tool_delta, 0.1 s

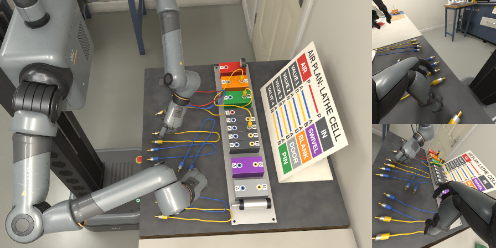R -30 1001 388, -1 100 0, 54 1 84, 39, tips 17 9 116, 27 84 117, 6 44 75, -13 40 67. L -144 1107 693, -45 89 11, 6 -10 99, 39, tips 17 -9 116, 27 -84 117, 6 -44 75, -13 -40 66. Base. Camera 1137, -4 84 54, 100 5 0

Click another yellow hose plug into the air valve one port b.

R500500500500500500501t500500500i500500500m500500500r500500500 L499501504500500499501t500500500i499500500m500500500r500500500
